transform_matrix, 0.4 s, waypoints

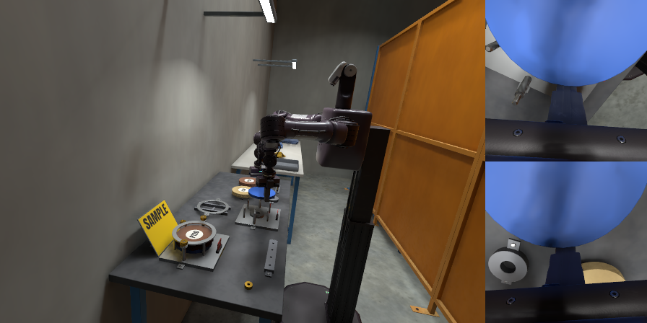R 434 -62 126, 1 -2 -100, 92 40 0, 0. L 367 93 126, -1 1 -100, -91 -41 0, 0. Base. Camera 276 1264 624, 19 -95 -25, -98 -21 7
right matrix: -0.403 0.915 0.006 0.434 0.915 0.403 -0.021 -0.062 -0.022 -0.003 -1.000 0.126; gripper: 0.000
left matrix: 0.412 -0.911 -0.009 0.367 -0.911 -0.412 0.015 0.093 -0.017 0.002 -1.000 0.126; gripper: 0.000
base: 0.000 0.000 0.000

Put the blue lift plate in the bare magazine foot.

right matrix: -0.407 0.913 0.004 0.442 0.913 0.407 -0.001 -0.007 -0.002 0.003 -1.000 0.111
left matrix: 0.411 -0.912 0.000 0.380 -0.912 -0.411 0.000 0.132 0.001 0.000 -1.000 0.112
